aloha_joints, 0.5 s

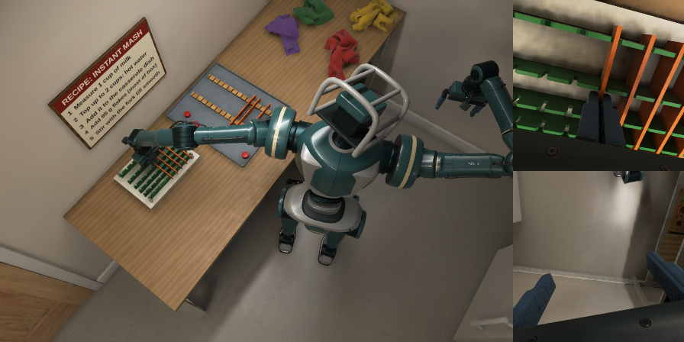R joints 7 115 17 117 124 -98 32, 313 -365 1160, 0 0 -100, 0 100 0, 110. L joints 61 119 -124 62 -40 52 -13, -51 749 851, 0 -1 -100, 93 -38 0, 3. Torso joints 402. Base. Camera -610 72 2379, 38 14 -91, 27 -96 -3
[1.071, 2.084, -2.158, 1.075, -0.692, 0.907, -0.233, 0.02, 0.114, 2.013, 0.299, 2.043, 2.157, -1.710, 0.557, 1.00, 0.402, 0.000, 0.000, 0.000]

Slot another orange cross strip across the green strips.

[1.070, 2.085, -2.156, 1.078, -0.693, 0.905, -0.233, 0.12, 0.114, 2.013, 0.299, 2.043, 2.157, -1.710, 0.557, 1.00, 0.402, 0.000, 0.000, 0.000]
